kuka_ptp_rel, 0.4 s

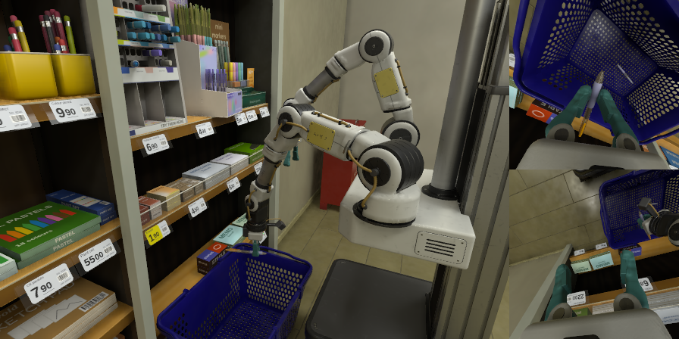R joints -7 13 -8 120 4 46 -3, 408 -180 613, 0 2 -100, 3 100 2, 72. L joints -24 70 -3 89 9 20 34, 451 25 333, 2 -2 -100, -33 94 -3, 9. Torso joints 292. Camera 36 856 942, 43 -85 -32, -89 -45 0

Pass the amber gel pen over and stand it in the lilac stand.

R: PTP_REL {A1 4.69, A2 0.31, A3 1.03, A4 1.14, A5 14.30, A6 -0.86, A7 -2.24}
L: PTP_REL {A1 8.28, A2 -7.39, A3 7.99, A4 13.31, A5 -4.27, A6 -18.13, A7 -9.96}
L: GRIP(0.0)
